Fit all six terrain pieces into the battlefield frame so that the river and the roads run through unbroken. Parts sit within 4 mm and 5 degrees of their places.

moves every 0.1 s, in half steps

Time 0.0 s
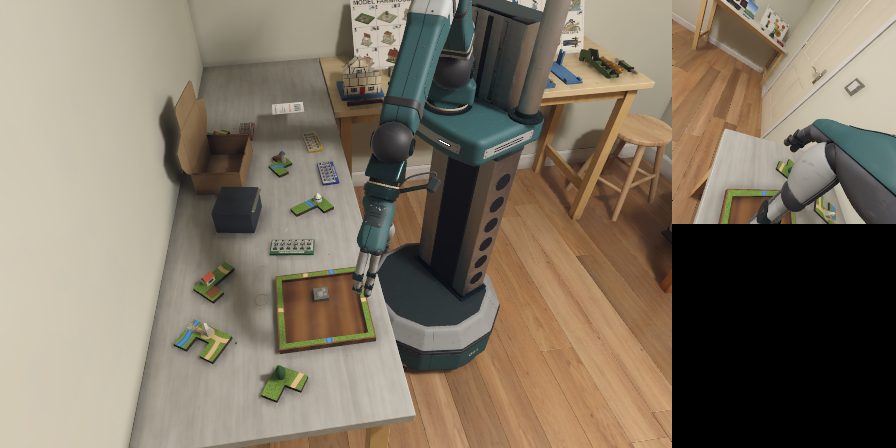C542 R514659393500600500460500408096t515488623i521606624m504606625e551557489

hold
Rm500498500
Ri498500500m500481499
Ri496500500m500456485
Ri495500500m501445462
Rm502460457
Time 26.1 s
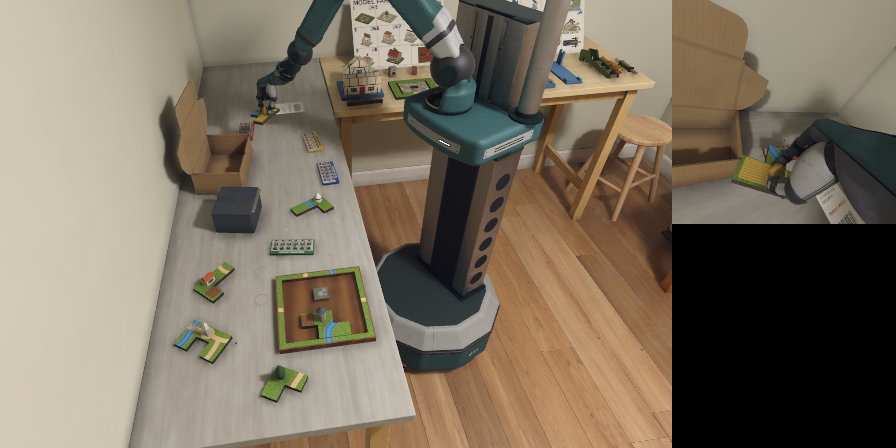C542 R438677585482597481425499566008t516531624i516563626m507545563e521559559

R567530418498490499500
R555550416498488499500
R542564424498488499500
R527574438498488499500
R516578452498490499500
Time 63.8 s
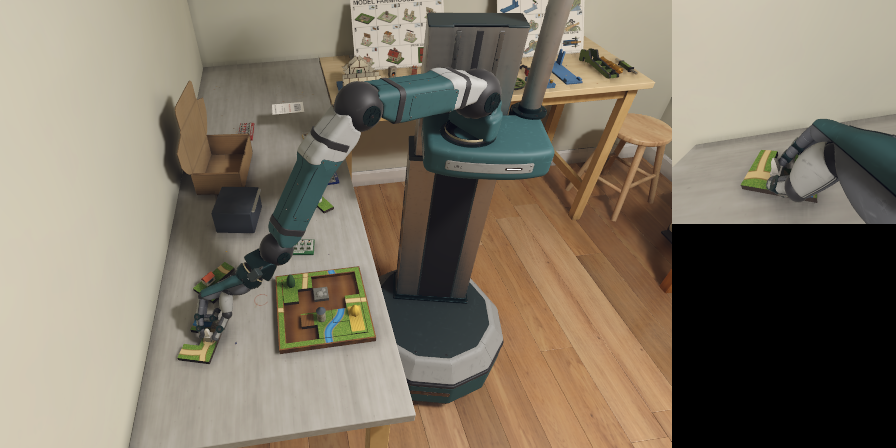C542 R424707391482565426403500523007t515530625i516563626m506543570e508607454

Rt500490499i499511499m500500502
Rt500493500i500507500
Rt500498500i500502500m500500502
R498496499508496499500m500500502
R497492498522490494500
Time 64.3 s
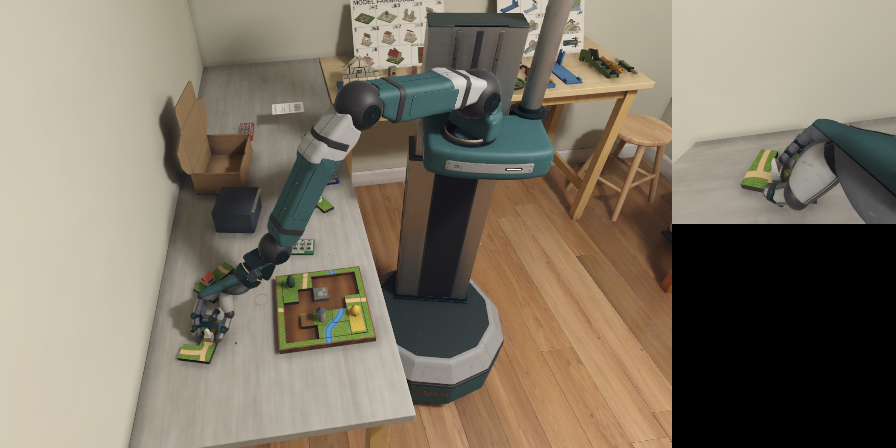C542 R424707391484568428402500521019t515523624i515571625m506543573e508606454

R496486495538478493500
R496482492552466494500
R494482491558456496500
R494484491557450500500
R497490490554446505500m500500501
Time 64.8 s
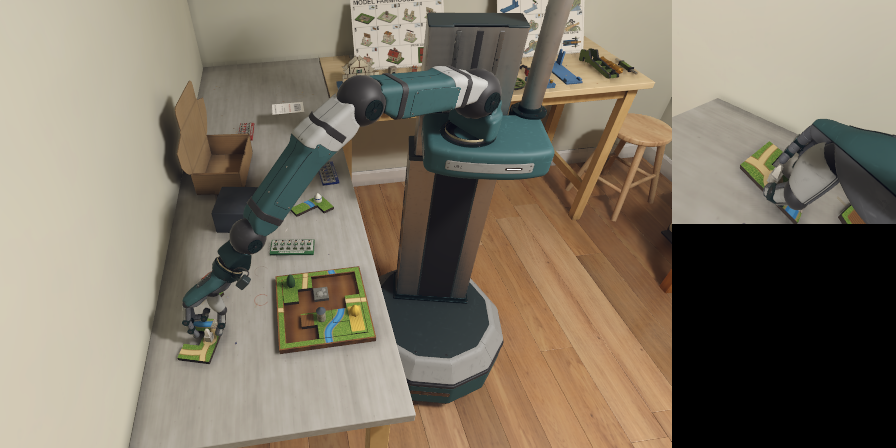C542 R424704391505594467401500485019t515523624i515571625m506543574e509603454

R500494490549442512500
R502498491544440515500
R503500492541440518500
R506500492538438523500
R508500493534438528500
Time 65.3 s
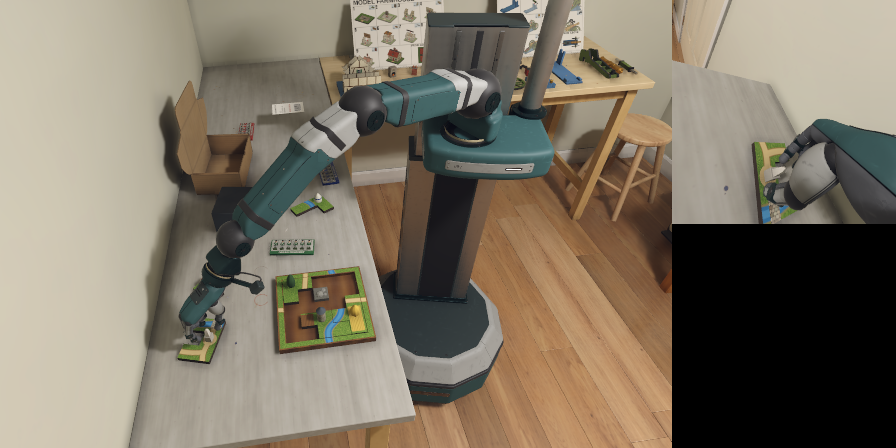C542 R424704390494600507424500434019t515523624i515571625m506543574e510608452

R506500495532440534500
R508504496530440537500
R511510498528444543500
R511514498524448548500
R510514500520456547500t500502500i500498500
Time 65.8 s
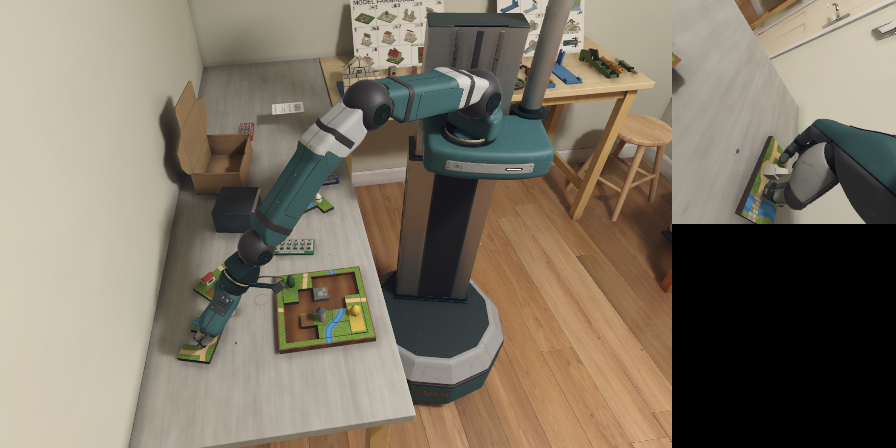C542 R425706390450585517467499406019t515523624i515571625m506543574e512604450

R508512503514466541500t500503500i500497500m500500498
R505508504508480529500t500501500i500498500m500501500
R502504501503492512500t500503500i500497500m500500498
R500500500500498503500t500501500m500500501
R500500500t500502500i500497500m500500499
Rt499500500i499500500m500500501
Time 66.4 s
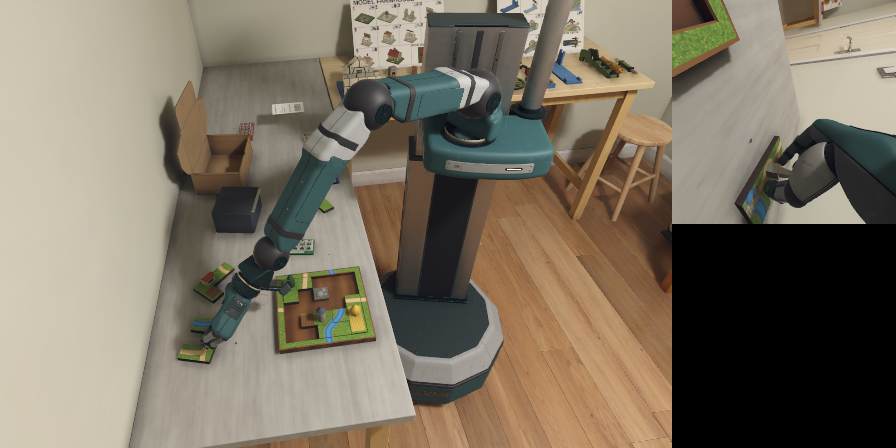C542 R425707390434574514480500402013t516526624i516567625m507543573e513603449

Rt500504500i500495500
R501500498t500504500i500495500
Rt500504500i500495500
Rt499504500i500495500
R500500500499504494500t500504500i501495500
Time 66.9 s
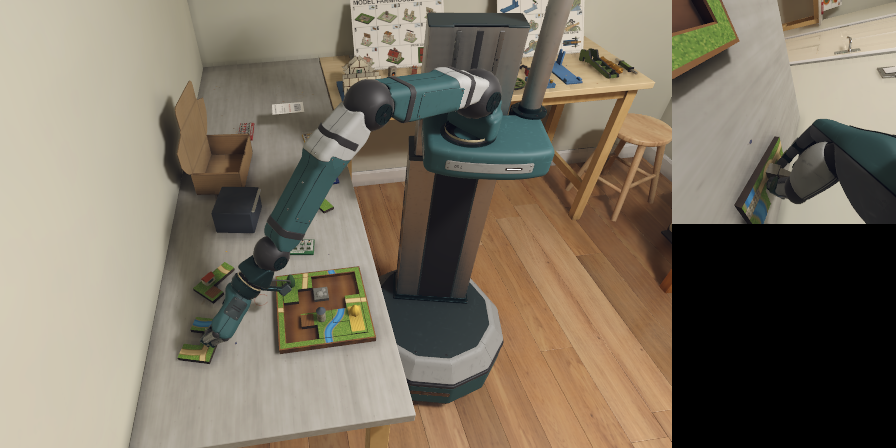C542 R425707390435575514479500402005t515531624i515561626m507543574e513603449

R498496499496510482500t500504500i501494500
R495494496492522471500t501500500i500498499
R491494496487532460500t500503499i500496498m500500499
R489494494484540458500m500500497
R489496494480544460500t500505499i501496499
